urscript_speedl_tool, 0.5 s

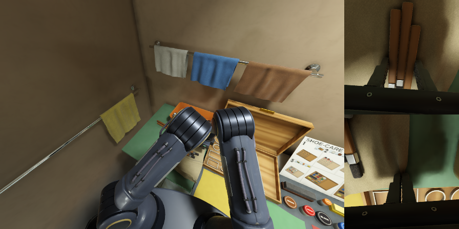R 218 723 400, -1 100 1, 45 0 89, 2. L 84 718 371, 0 100 0, 43 0 91, 43. Base. Head 15 45. Camera 736, 0 71 71, 100 0 0

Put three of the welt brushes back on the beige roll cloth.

speedl(in_tool([0.000, 0.000, 0.000, 0.00, 0.00, 0.00]), a=5) # right
rq_move(246) # right
speedl(in_tool([0.000, 0.001, 0.000, 0.00, 0.00, 0.00]), a=5) # left
rq_move(120) # left
set_base([0.000, 0.000, 0.000])
set_head([0.00, 0.00])
